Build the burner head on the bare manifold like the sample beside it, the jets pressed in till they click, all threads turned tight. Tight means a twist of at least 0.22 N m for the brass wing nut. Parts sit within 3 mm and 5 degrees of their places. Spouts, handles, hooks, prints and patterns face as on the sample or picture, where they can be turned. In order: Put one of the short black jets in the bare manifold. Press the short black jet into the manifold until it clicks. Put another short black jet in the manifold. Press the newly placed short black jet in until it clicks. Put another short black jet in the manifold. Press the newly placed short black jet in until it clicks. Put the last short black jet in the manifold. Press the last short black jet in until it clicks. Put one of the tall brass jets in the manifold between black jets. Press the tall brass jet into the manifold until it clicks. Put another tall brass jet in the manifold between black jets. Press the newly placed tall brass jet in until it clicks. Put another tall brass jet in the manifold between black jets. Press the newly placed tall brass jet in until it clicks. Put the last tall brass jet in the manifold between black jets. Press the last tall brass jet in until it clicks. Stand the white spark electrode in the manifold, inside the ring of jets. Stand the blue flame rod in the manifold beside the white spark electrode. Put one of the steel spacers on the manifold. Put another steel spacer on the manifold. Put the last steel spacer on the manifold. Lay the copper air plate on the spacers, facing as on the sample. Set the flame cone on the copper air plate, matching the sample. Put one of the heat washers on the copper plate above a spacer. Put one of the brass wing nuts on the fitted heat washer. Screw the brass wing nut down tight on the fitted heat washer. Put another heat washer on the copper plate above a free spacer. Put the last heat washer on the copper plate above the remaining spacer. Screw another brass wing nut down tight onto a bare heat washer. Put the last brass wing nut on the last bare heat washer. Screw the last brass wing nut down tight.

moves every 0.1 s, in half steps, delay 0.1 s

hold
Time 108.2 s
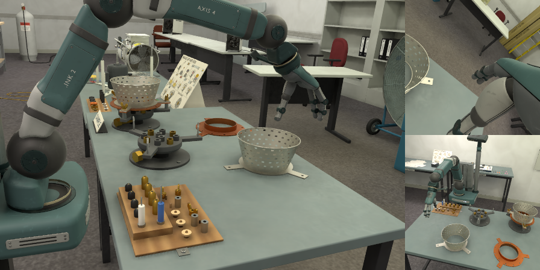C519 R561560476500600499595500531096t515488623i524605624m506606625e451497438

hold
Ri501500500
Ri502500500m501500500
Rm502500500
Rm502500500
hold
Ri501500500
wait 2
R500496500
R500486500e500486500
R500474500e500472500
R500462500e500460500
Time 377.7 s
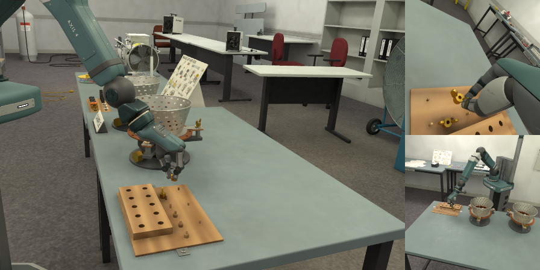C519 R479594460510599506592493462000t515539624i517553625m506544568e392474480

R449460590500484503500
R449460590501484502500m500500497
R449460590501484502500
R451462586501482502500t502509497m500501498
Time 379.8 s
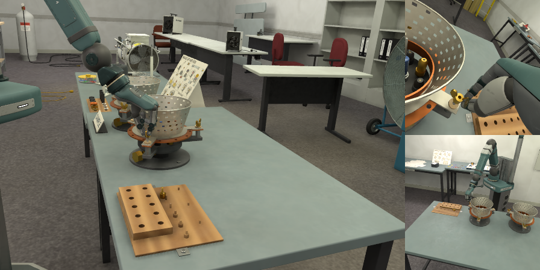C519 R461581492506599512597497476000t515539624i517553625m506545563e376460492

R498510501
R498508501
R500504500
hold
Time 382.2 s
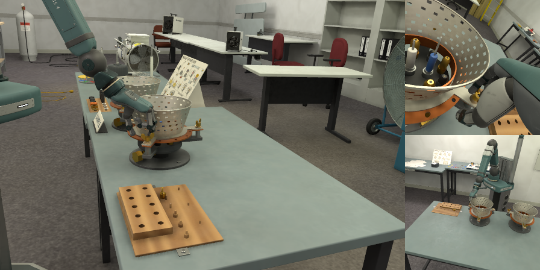C519 R458585500507599514598496480024t515519624i516571625m506543574e378462495

R477500452500510500500
R456500470i499503500
R448500496i499501500
R457500526500494500500i499498500
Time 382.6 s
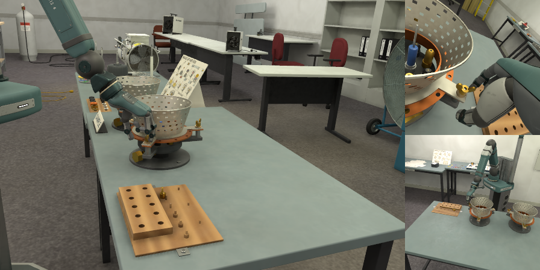C519 R454585493508599514597496474028t515519624i516579626m506544574e374459493

R476500545500490500500i499495500
R510500547500488500500i500493499
R541500539500490500500
R554502512501498502500i502496499
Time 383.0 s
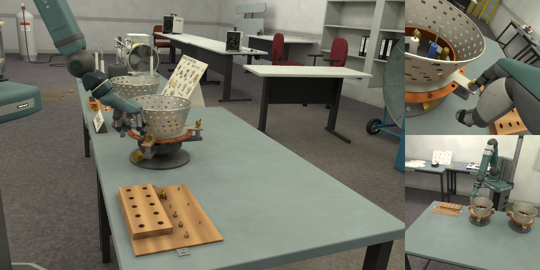C519 R451585500507599514598496480026t515519624i514575625m506543574e375460495

R554502485501504502500i502500500
R530502460500508500500
R498500450500510500500i500503501
R466500460500510500500i499503501
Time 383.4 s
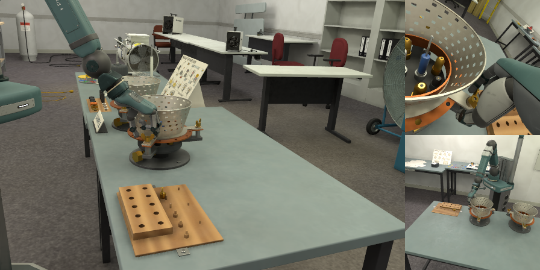C519 R459586496507599514597497477024t515519624i517572625m506544574e378461493

R449500481i499503500
R450500510500498500500i499500500
R464500536500492500500i499497500
R494500549500488500500
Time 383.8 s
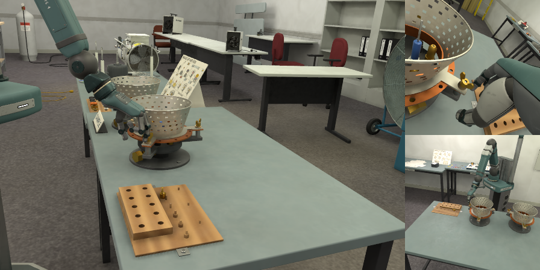C519 R450586495507599514597496475028t515519624i515579626m506544574e373459494

R523502548500488500500i500494499
R548502524
R557502500500500500500i502497500
R544500472500506500500i501502501
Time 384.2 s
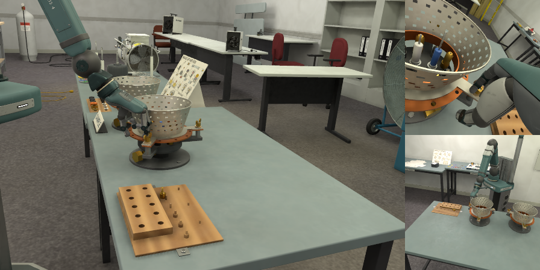C519 R455586501507599514598496481023t515519624i515571625m506543574e377461495

R517500453500510500500i500503501
R483500453500512500500i500503500
R456500468500508500500i499503500
R448500496500502500500
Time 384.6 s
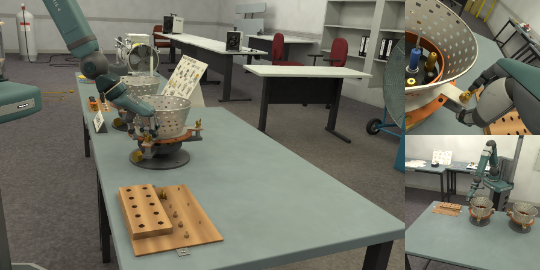C519 R457586493508599514597496474026t515519624i516575626m506544574e376461493

R452500523500496500500
R479500543500490500500
R508500548498488501500i501495499
R537500537498490501500i501494499
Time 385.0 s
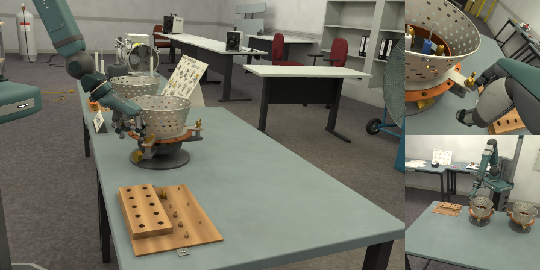C519 R450586498507599514598496478027t515519624i514578626m506544574e374459495

R552502516500496500500
R546502488500504500500
R527502465501508502500i500503501
R510500470500506500500i500504501
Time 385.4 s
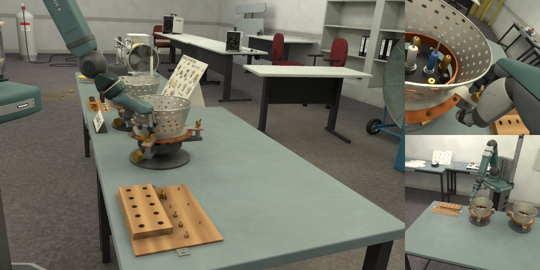C519 R458586499507599514598496479024t515519624i516571625m506543574e378462494

Ri500503501
Ri500503500
Ri499503500
hold
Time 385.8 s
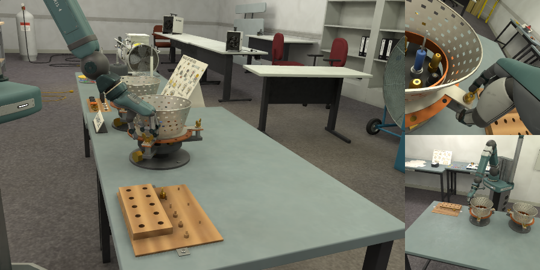C519 R459586496507599514597496478026t515519624i516575625m506544574e378462494

hold
R494498489500504500500
R490496480500506500500
R482496479i499500500
R478498484500504500500i499499500
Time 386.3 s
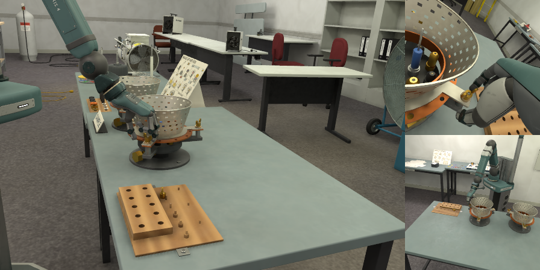C519 R457586494507599514597496475027t515519624i515577626m506544574e377461493

R474498492i499498500
R473498500i500497500
R474500509500498500500i500495499
R480500517500496500500
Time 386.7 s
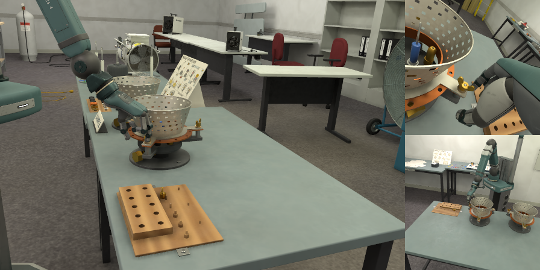C519 R452585493508599514597496474028t515519624i514580626m506544574e374459493

R485500521500494500500i501491499
R489500523500494500500i502489499
R492500526501494502500i503487499
R495500526i503485499
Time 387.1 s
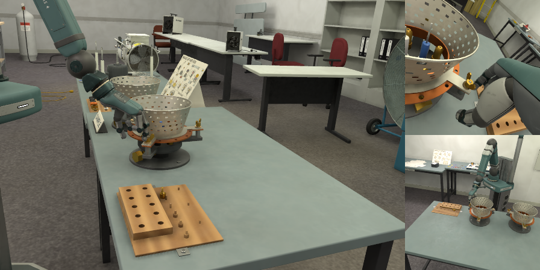C519 R450585496508599514597496477030t515519624i513583625m506544574e373459494

R496500525500494500500i504483499
R496500525i504481499
Ri505479498
Ri505477498
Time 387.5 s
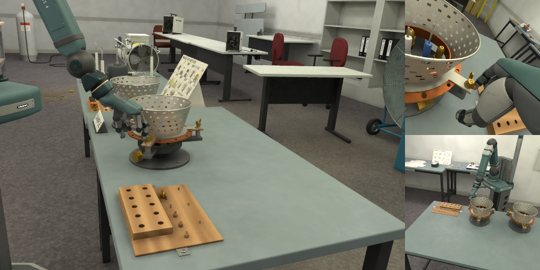C519 R450585496507599514597496477030t515519624i512584625m506544574e373459494

Ri505476497
Ri506475496
Ri506474496
R496500525i506473495
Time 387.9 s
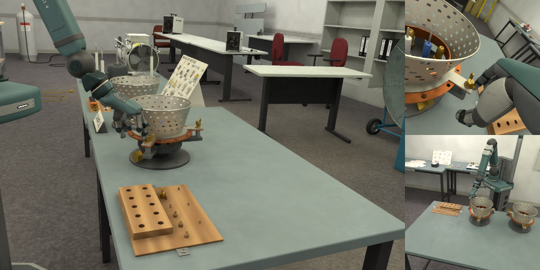C519 R450585496507599514597496477029t515519624i513581625m506544574e373459494

Ri506472495
Ri506472495
R494500529i506471494
R494502532498492501500i506471494
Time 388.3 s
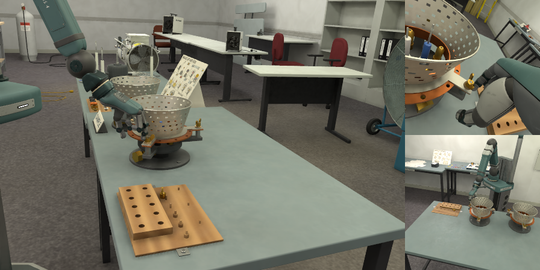C519 R450585496508599514597496477028t515519624i513579625m506543574e373459494

Ri506471493
R493502535i507470493
Ri507469493
hold
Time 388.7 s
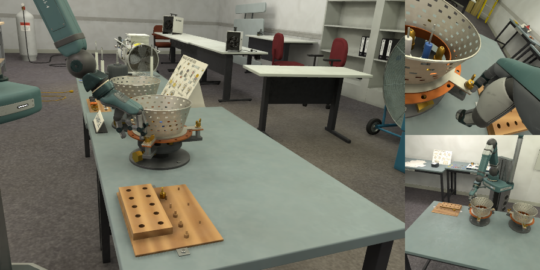C519 R449586497507599514598496478018t515519624i518560622m506543574e373459495

R501500514i498510503
R501500504i496522506
Ri496522505
R500500503i497513502
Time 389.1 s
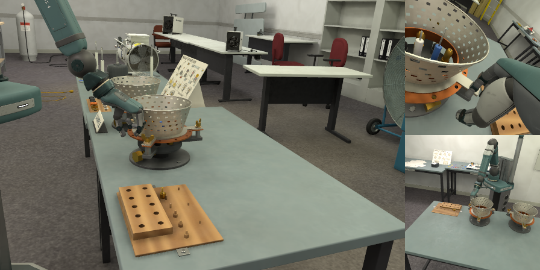C519 R449586500507599514598496480021t515519624i517566624m506544574e373459495

hold
hold
R512498503i499503500
R528498507
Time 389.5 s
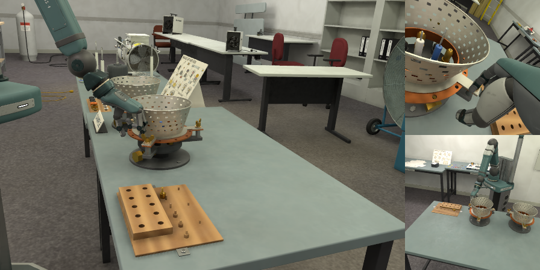C519 R449586500507599514598496481025t515519624i516573625m506544574e373459495

R532500506500500500500
R530500503500500500500i500499500
R524498495i500499500
R519500486500504500500
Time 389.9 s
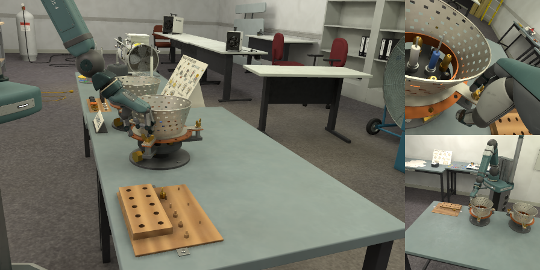C519 R456585501506599514598497481026t515519624i515575625m506544574e377461495

R515500479
R508500477500506500500
R502500479
R497500480500504500500
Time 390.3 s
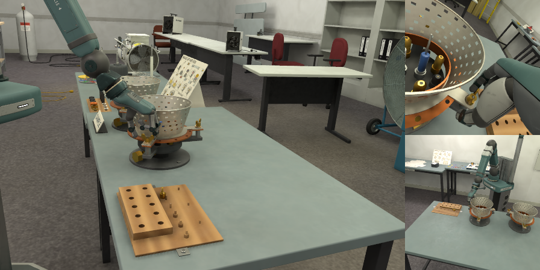C519 R458585497507599514597497478025t515519624i516574625m506544574e378461494

R495500479500504500500
R495500479500504500500i498502500
R495500479
R495500479i496502500
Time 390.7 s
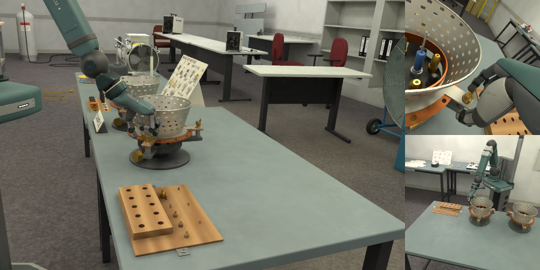C519 R458585496507599513597496477025t515519624i519574626m506544574e377461494

Ri495502500
Ri494502500
R497500480503506500500
R497500480i493502499
hold
Ri492502499
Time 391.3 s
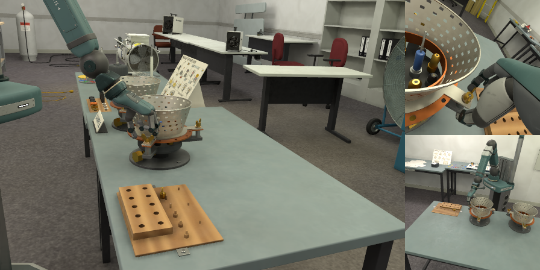C519 R458585496507599514597496477025t515519624i519574626m506544574e377461494

R496500481
R495500484502504499500t500509501i495493500
R498498491500502500500t500511500i498489500
R500492497501500502500t500508500i499491500
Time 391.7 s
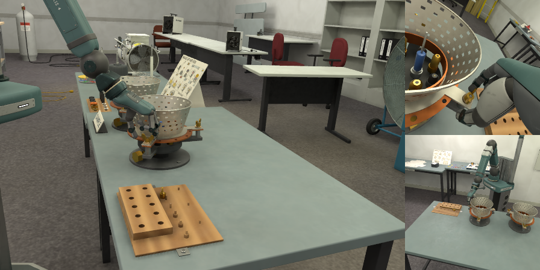C519 R459585497507599514597496477021t515523625i517573626m506544574e377461494

R500480497t500511497i500485496m500500499
R502476486499500498500t503528489i504468487m500500497
R511492464492498499500t506542478i508457475
R525514439487496499500t505539477i507467478m500500497
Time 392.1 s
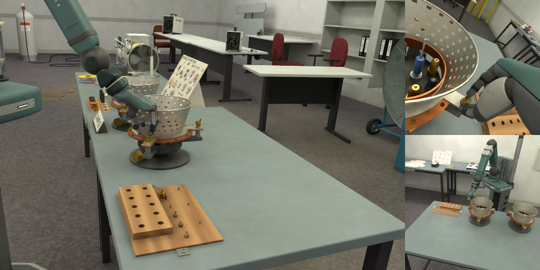C519 R459582496507599513598496478000t517537622i518548619m506544572e376460493

R543532416482494499500i505479485m500500497
R543544404477492499500t497494503i497518508m500500503
R538540403476490501500t497494502m500500502
R536538404476490501500m500500502
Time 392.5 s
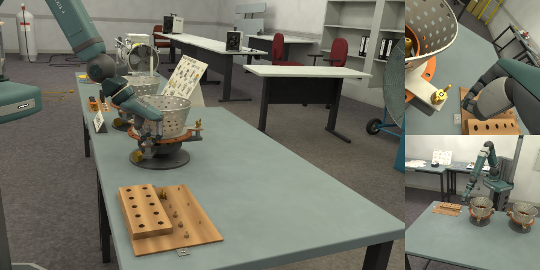C519 R467589478506600499599494484000t516537623i517551622m506543572e386467487

R538540403477490502500m500500502
R534536411478490501500
R525528429483492500500
R516518454488494501500
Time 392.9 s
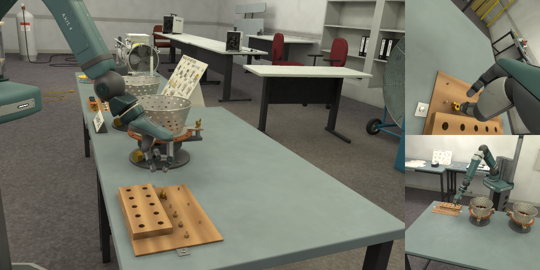C519 R475597459506599484600493493006t515532624i516562626m506544574e393476479

R508508477
hold
R499500498
hold
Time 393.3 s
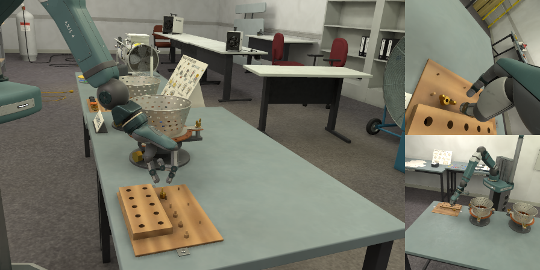C519 R476598455505598480600494495006t515532624i516562626m506544574e395477478

R501506502
R506518501
R507528500500498500500
R507534500
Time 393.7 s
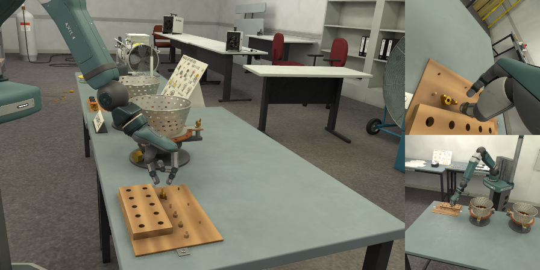C519 R477600455505598480600493495006t515532624i516562626m506544574e396478478

R504530499
R503518500
R503508500
R501506502
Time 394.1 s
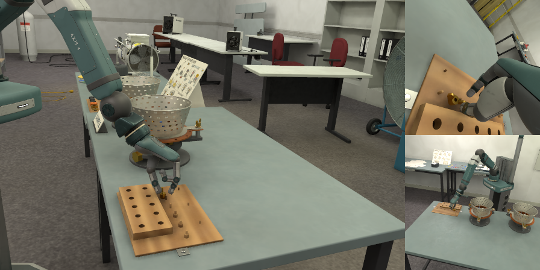C519 R478606455505598480600494495006t515532624i516562626m506544574e399483477

R500506500
R500504500
R500502500
hold
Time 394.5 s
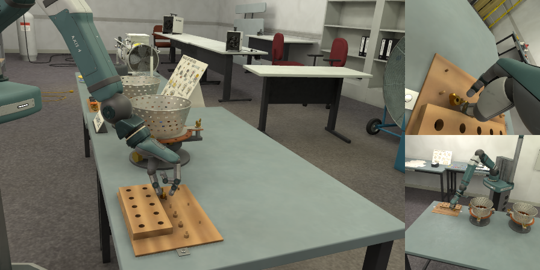C519 R478607455505598480600494495006t515532624i516562626m506544574e400483477

hold
R497500500t500503500i500496500
R494500499t500504500i500495500
R494500499t500504500i500494500
R494500499500500500500t500504500i501494500
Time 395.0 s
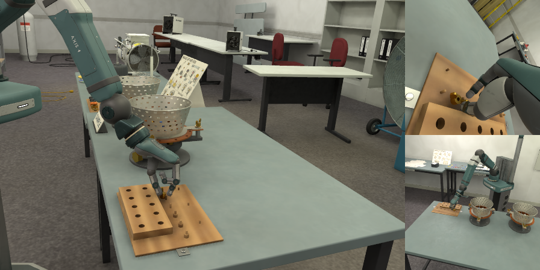C519 R477607455505598480600494495000t515535624i516557626m506544574e400483477

Ri501494500
Rt500503500i501495499
R500500500t500499500i500497499
Rt501504499i501495498m500500499
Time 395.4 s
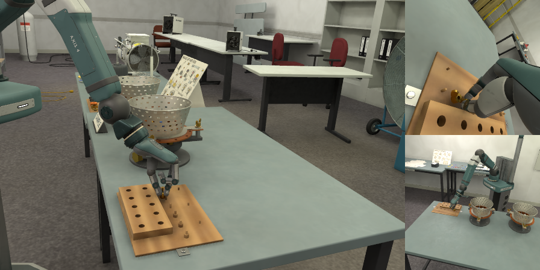C519 R477607455505598480600494495000t515536624i517553626m506544574e399483477

Rt501508497i501491497m500500497
R500496500t501511496i502490496
R500476500m500500497
R500450503t501510497m500500497
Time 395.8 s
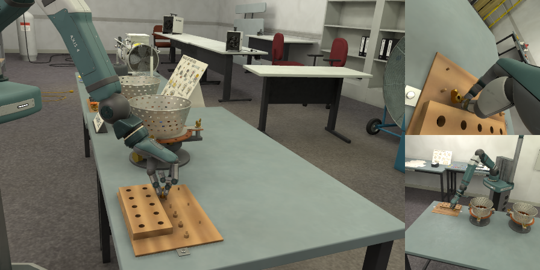C519 R477605455505598480600494495000t515538624i517552625m506544571e398482477

R494420509500498500500m500500497
R491400519500496500500m500500497
R487394532500494500500
R479400545500492500500m500500497
